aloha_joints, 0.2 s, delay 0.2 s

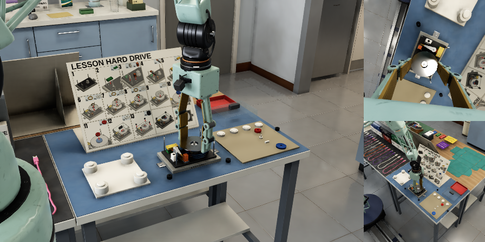R joints -12 56 107 0 17 21, 762 158 61, 0 0 -100, 15 99 0, 92. Torso joints 288. Base. Camera -110 -517 665, 69 57 -44, 64 -77 0
[-0.213, 0.978, 1.861, -0.003, 0.298, 0.361, 0.52, 0.288, 0.000, 0.000, 0.000]

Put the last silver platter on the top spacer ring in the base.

[-0.214, 0.987, 1.858, -0.004, 0.293, 0.363, 0.46, 0.288, 0.000, 0.000, 0.000]
